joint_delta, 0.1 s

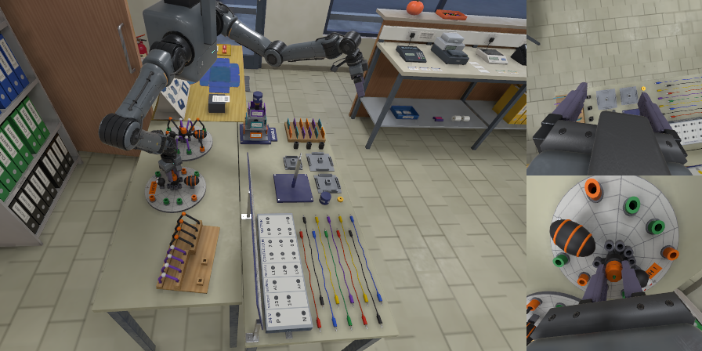R joints 1 80 -99 129 11 -48 -71, 12 -323 93, 0 0 -100, -43 -90 0, 29. L joints 68 -8 -16 52 -3 -92 21, 775 92 521, 50 6 -87, 4 -100 -5, 94. Torso joints 609. Base. Camera 581 -1140 1133, -11 68 -73, 97 24 8

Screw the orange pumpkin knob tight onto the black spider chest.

R482501519500499501727472 L501500500499500501500500 B500500500
